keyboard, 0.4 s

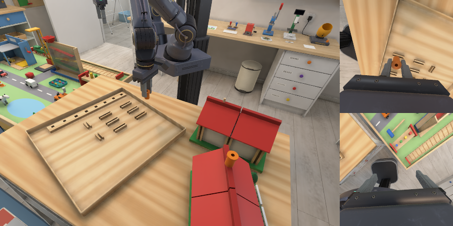R -400 295 1214, 0 100 0, -49 0 87, 110. L -79 438 648, 0 100 0, -49 0 -87, 25. Base. Camera 1345, 3 65 76, 100 -4 0

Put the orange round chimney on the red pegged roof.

L> d80 r37 s30 e1 x25
